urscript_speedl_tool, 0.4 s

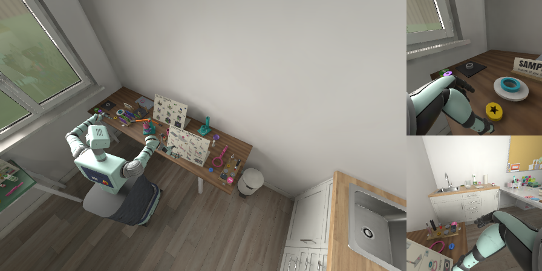R -190 1018 570, 66 66 37, 47 1 -88, 81, tips 13 -10 103, 18 89 104, 3 90 105. L -1061 1308 1186, 43 82 38, 66 0 -75, 47, tips 13 1 105, 13 -79 105, 6 -37 63. Base. Camera 1370, 1 82 58, 100 -2 0

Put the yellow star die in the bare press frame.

speedl(in_tool([0.000, 0.001, -0.001, 0.00, 0.00, 0.00]), a=5) # right
rq_move(0) # right
set_thumb([0.000, 0.000, 0.000]) # right
set_index([0.000, 0.000, 0.000]) # right
set_middle([0.000, 0.000, 0.000]) # right
speedl(in_tool([-0.001, -0.002, 0.051, 0.01, 0.00, -0.02]), a=5) # left
rq_move(128) # left
set_thumb([0.000, -0.009, 0.000]) # left
set_index([0.000, 0.012, 0.000]) # left
set_middle([0.000, 0.000, 0.000]) # left
set_base([0.000, 0.000, 0.000])
